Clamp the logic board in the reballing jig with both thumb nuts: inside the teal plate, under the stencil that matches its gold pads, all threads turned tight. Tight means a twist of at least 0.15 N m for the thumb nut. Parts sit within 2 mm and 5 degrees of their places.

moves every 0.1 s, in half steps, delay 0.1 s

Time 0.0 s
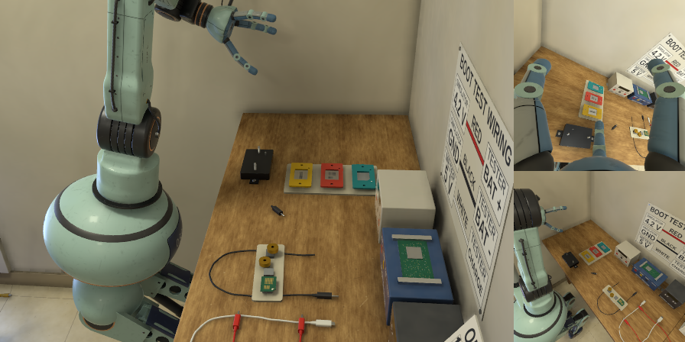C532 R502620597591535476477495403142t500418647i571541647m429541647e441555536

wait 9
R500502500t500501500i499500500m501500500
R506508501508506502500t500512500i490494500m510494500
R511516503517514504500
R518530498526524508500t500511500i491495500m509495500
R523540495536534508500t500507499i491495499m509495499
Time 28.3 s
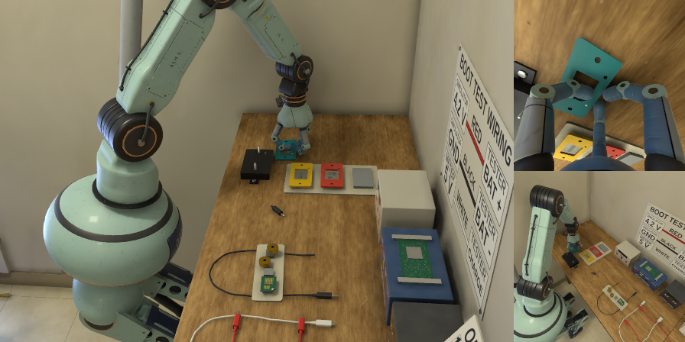C532 R520701598500600500600500492013t500483630i512507628m489507628e475573562

Ri497498499m503498499
Rt500504500i497498500
Rt500497502i503502504m497502504
Rt500497503i505503505m495503505
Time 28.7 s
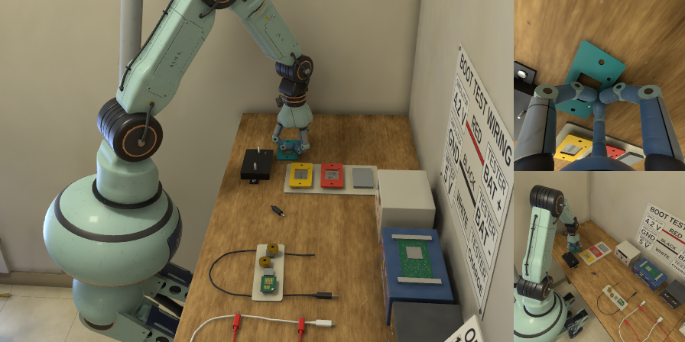C532 R520701598500600500600500492005t500488629i508504628m492505627e475573562

Ri506504505
Ri506504505m495503505
Ri506503504m495503504
Ri506503504m495503504
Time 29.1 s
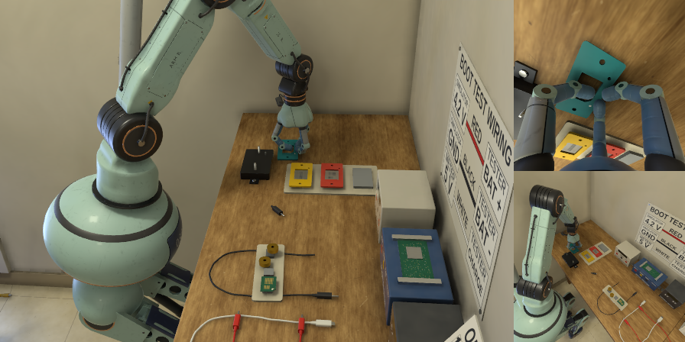C532 R520701598500600500600500492012t500484632i511507631m489507630e475572562

R500502500i506503504m494503504
hold
Ri505502504m495502504
R500504500
hold
R500500500t500487501i515509502m484508502
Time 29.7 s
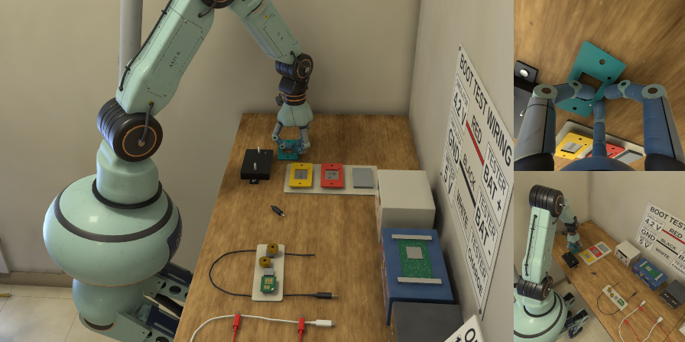C532 R520700598500600500600500492017t500484632i514508633m486508633e475572562

R498490501t500482505i530517510m469517510
R497484502t500474512i542524512m457524512
R495480503t500477512i524514510m476515510
R496478505500496500500i506504504m495504504
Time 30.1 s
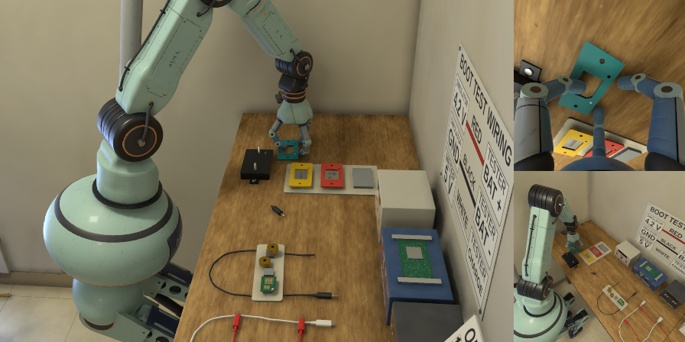C532 R520698598500600500600500492067t500467638i539523643m460522642e474571561

R495478508500490500500t500493503i493496501m507496501
R492482510500482500500m507496500
R489484512500472500500t500498500m504498500
R489484512500462500500i498499500
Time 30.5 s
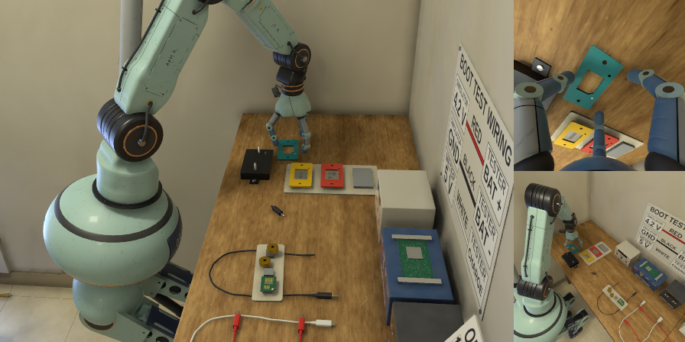C532 R518693600500600500600500500086t500452646i545526647m455526646e471569560

R491488512500458500500
R491494512498458501500
R490498511498458501500
R493502507500468500500
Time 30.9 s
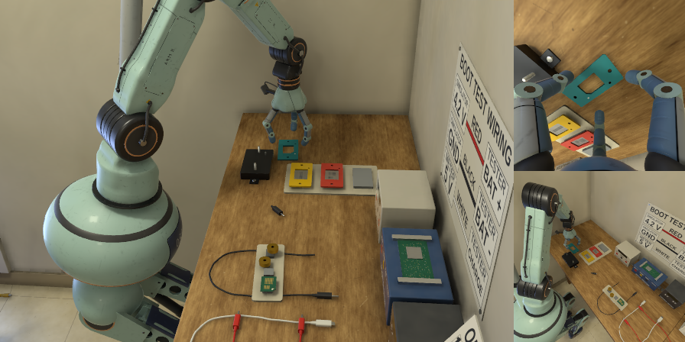C532 R516691603500600500595500530084t500450647i544525647m456525646e469568561

hold
R498500501500498500500
hold
hold
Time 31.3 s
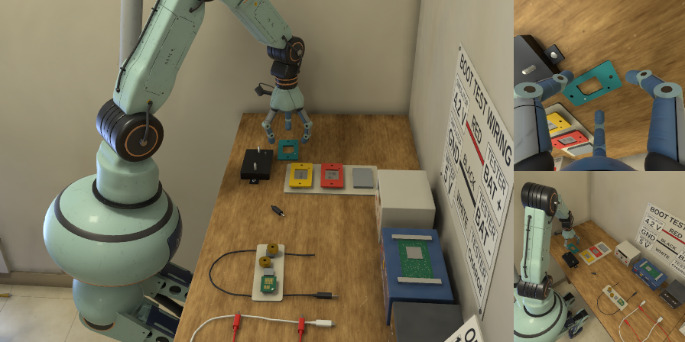C532 R515691604500600500590500543084t500450647i544525647m456525646e469568561

R500514500
R500528500500498500500
R500530500
R500524500
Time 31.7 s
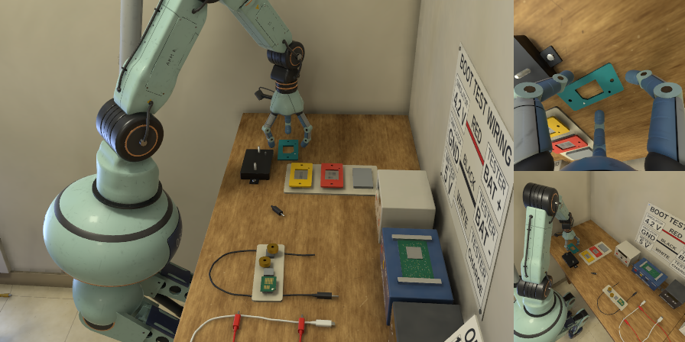C532 R515695604500600500590500544084t500450647i544525647m456525646e470569562

R500514500
hold
hold
Rt500508500m505497500
Rt500503501m502499501
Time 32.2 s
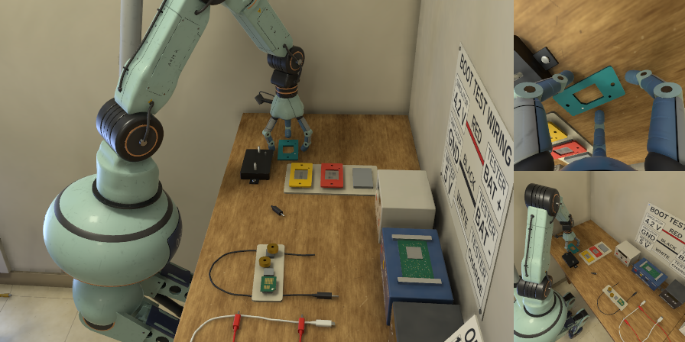C532 R515697604500600500590500544084t500450647i544525646m456525646e472570563

Rt500503501i495498500m502499501
Rt500503501i498499501m502498501
R500502500t500503501i498499501m502498501
Rt500503501i498499501m502498501
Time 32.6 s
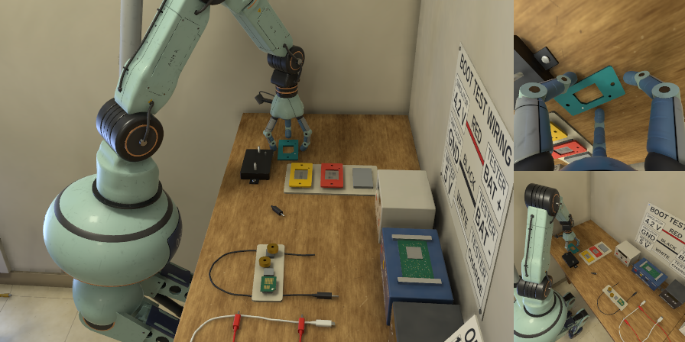C532 R515697604500600500590500544077t500455648i541524647m459524647e472570563

Rt500503501i498498501m502498501
Ri497498501
Ri497498501m502498501
Ri497498501m503498501
hold
Ri495498500
Rt500501501
Rt500502501i496499500
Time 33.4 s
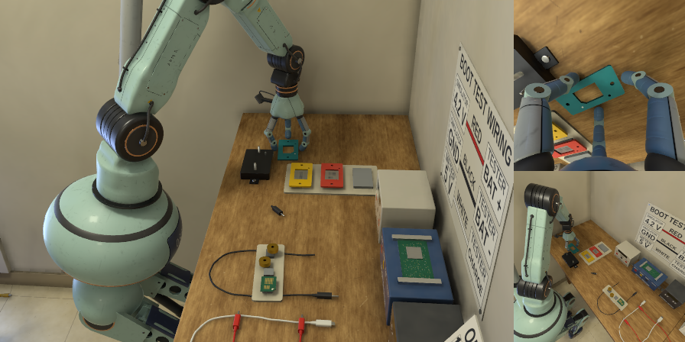C532 R515697604500600500590500544072t500458649i539522649m461522649e472570563

R500502500i499500500
R500500500i499499500m501500500
R500498500i499499500m501499500
R500494500
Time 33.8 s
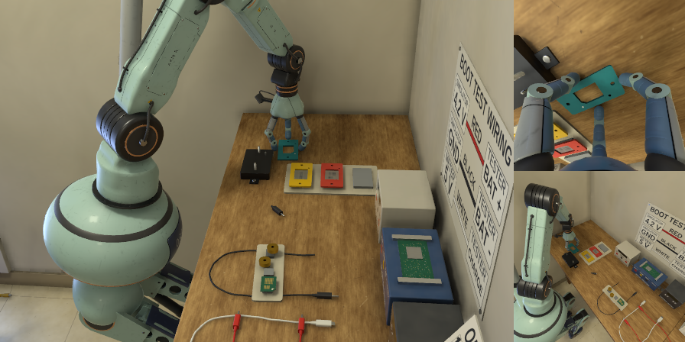C532 R515696604500600500590500544067t500459650i535521649m463521649e472570563

R500492500
R500490500
R500490500
hold
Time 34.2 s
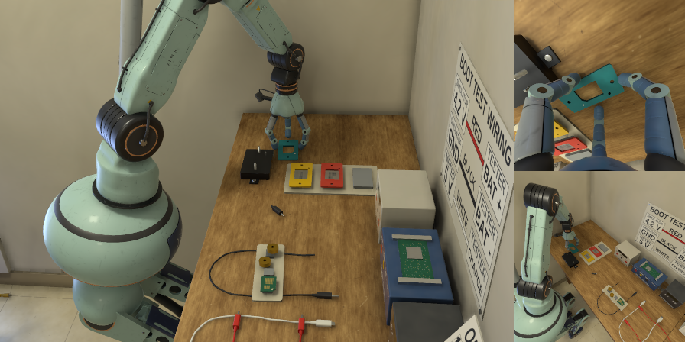C532 R515695604500600500590500544066t500460650i535520649m463520649e471569563

R500498500
hold
hold
Rt500500495i499499492m503499492
Rt500501491
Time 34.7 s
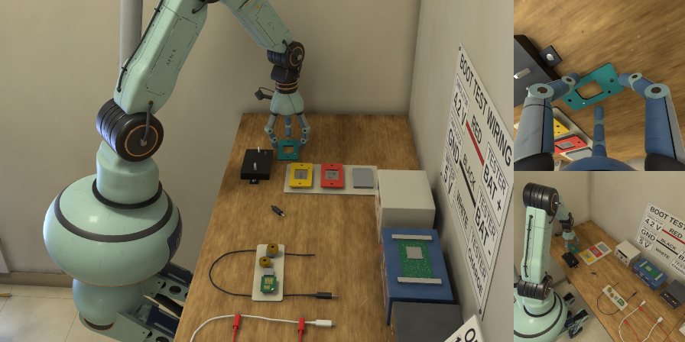C532 R515694604500600500590500544065t500460650i534520649m463520649e470569562

Rt500501492
Rt500501495m500500497
Rt500503499i495497497m506497497
Rt500500499i500500499m500500499
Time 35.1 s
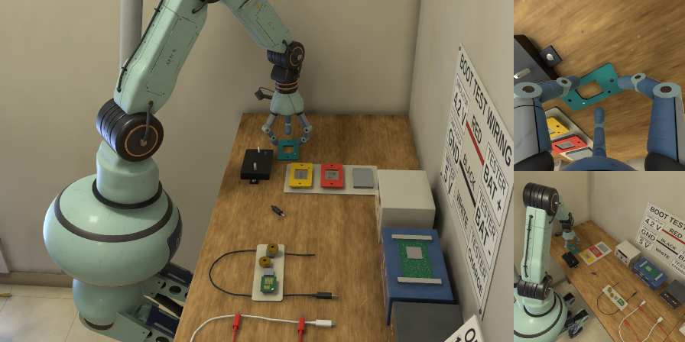C532 R515694604500600500590500544061t500461641i533519641m467519641e470569562

hold
Rt500499499i503502501
hold
hold
Rt500495506i505503506m495503506
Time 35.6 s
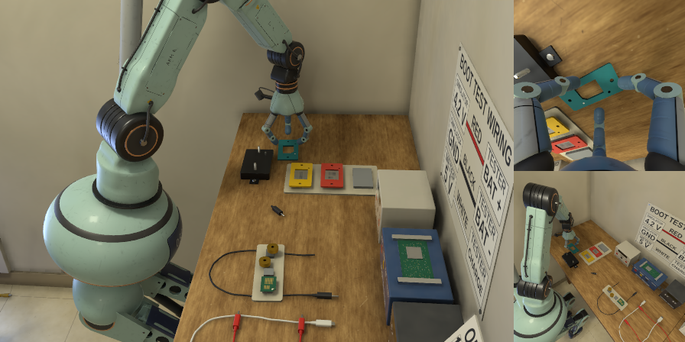C532 R515694604500600500590500544060t500462640i533519640m467519640e470569562

hold
Ri504502505
Rt500498502
Rm500500501
hold
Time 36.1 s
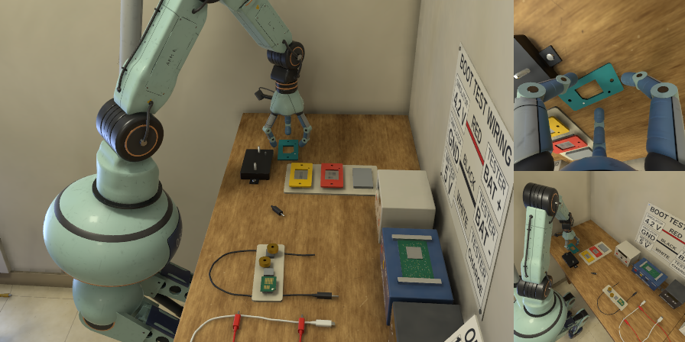C532 R515694604500600500590500544072t500456647i538522646m462522647e470569562

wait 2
R500504500t500503500i497498500m503498500
R501508502t500511498i486492497m513492497
R501510502t500504498i496498499m504498499
R500510500t500510498i487493496m513493496
R499512498t500498496i504503496m496503496
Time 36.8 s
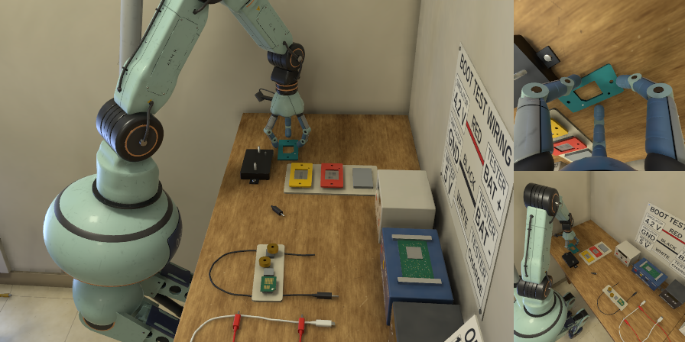C532 R515695604500600500590500544055t500463645i530517645m469517645e471570563

R500512500t500503499i496498498m504498498
R500510500t500495497i507504498m493504498
R500510500t500504499i495497498m505498498
R500512500t500511496i487493494m513493494
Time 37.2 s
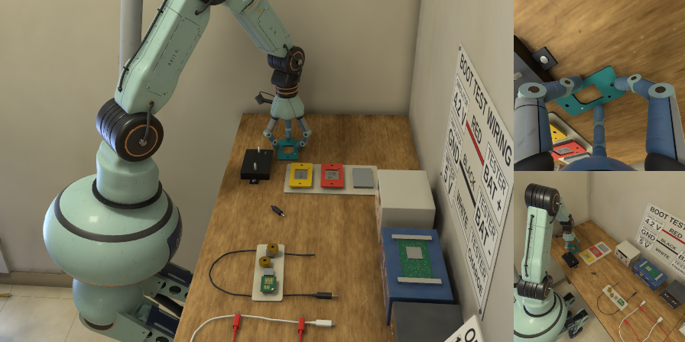C532 R515697604500600500590500544053t500464643i529517642m471516642e472571564

R500510500t500498500i505503501m495504501
Rt500494500i510506502m490506502
Rt500489501m485509503
Ri513507503m486508503
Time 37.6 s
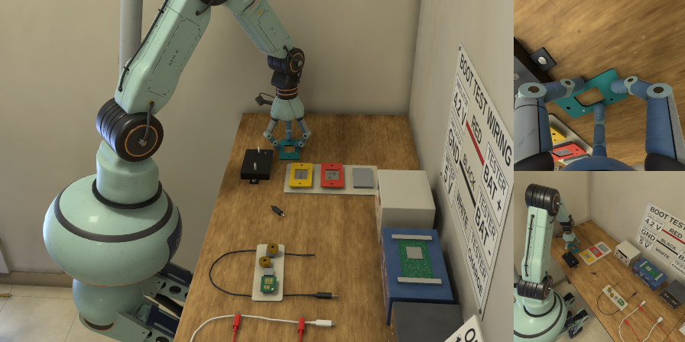C532 R515698604500600500590500544047t500465641i526515639m474515639e472571564

Rt500499500i511506503m488507503
Rt500503498i502501497m498501497
Rt500506494i498499496m503498496
Rt500506496i493496498m505497499
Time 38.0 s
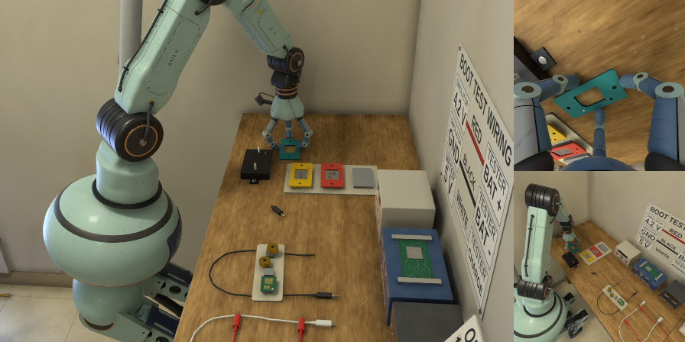C532 R515698604501600500590500544065t500460641i536521641m465520639e472571564

Rt500508496i490495499m510494499
Rt500510497i487493497m513493498
Rt500509497i486492496m512493497
hold
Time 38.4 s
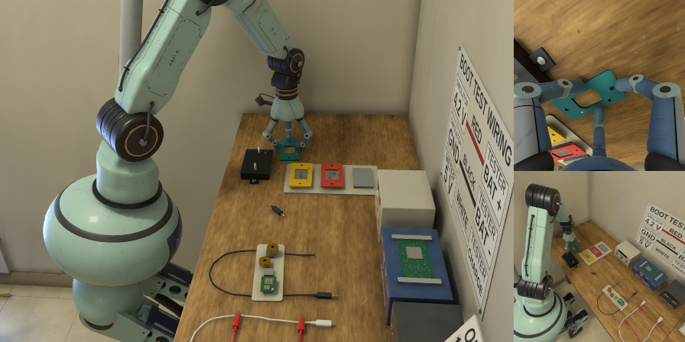C532 R515699604500600500590500544045t500470636i527516637m474515637e473571564

Rt500493501i507504499m492505499
Rt500491502i511506501m490506501
hold
hold
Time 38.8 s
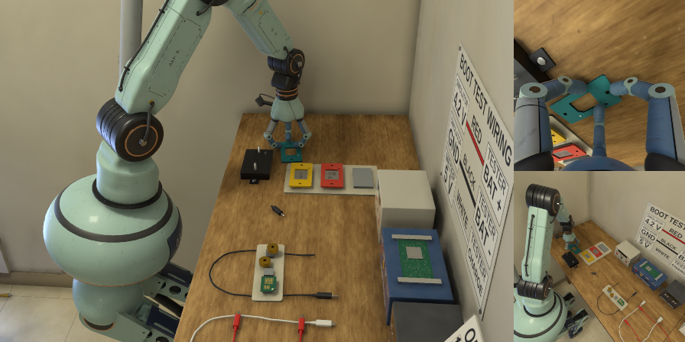C532 R515699604500600500590500544043t500469635i525514635m475515635e473571564

Rt500499499i502501500
Rt500500499
hold
hold
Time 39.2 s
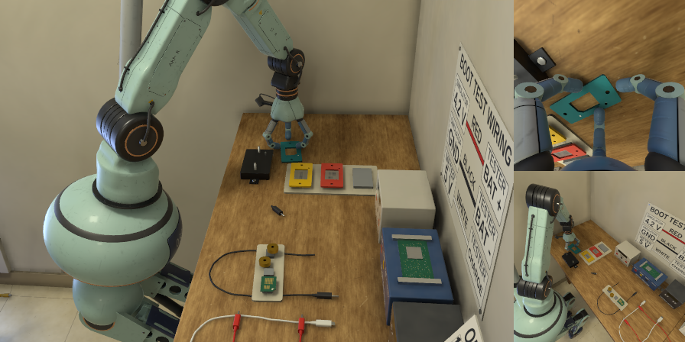C532 R515699604500600500590500544052t500466635i530517635m471517635e473571564

Rt500500501
R500498500
R500496500
R500494500
R500492500
R500490500
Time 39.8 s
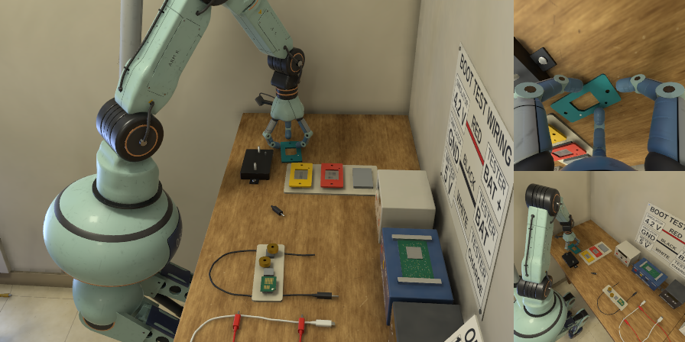C532 R515698604500600500590500544052t500466636i530517635m471517635e472571564

R500490500
R500490500
hold
hold
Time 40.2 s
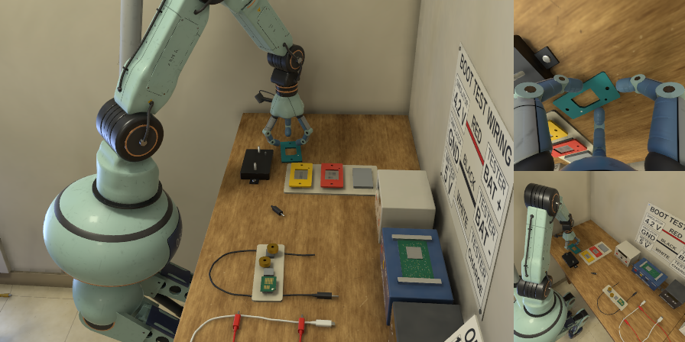C532 R515696604500600500590500544052t500466636i530517635m471517635e471570563

hold
R500488500
R500476500
R502472496500494500500
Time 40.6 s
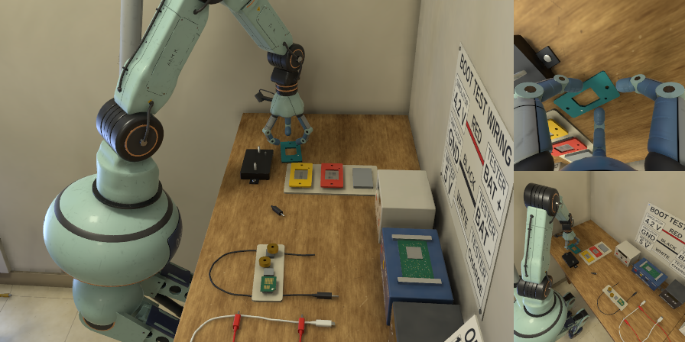C532 R515695604500600500590500544052t500466636i530517635m471517635e471569563

R505474492500488500500
R504476491500492500500
R504476491
R505474490
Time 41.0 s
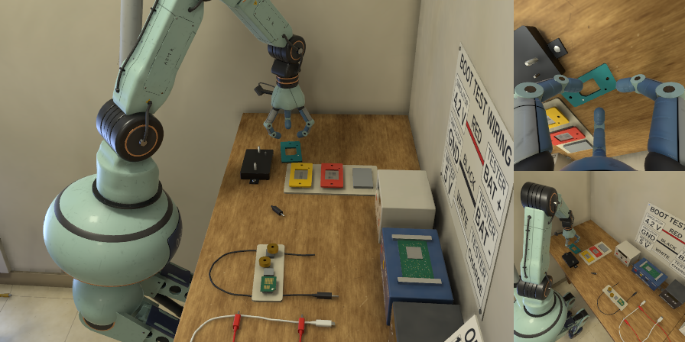C532 R516689603500600500587500549052t500466636i530517635m471517635e468567560

R504478491
R501486494
hold
hold
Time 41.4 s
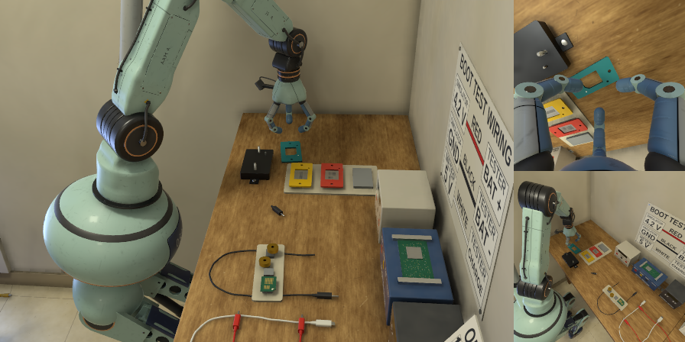C532 R517684601500600500587500549052t500466636i530517635m471517635e466565558

hold
Rt500497502i502501502m498501502
Rt500488507i511506508m489507508
Rt500474511i525515512m474515512
Rt500459509i531518510m468518510
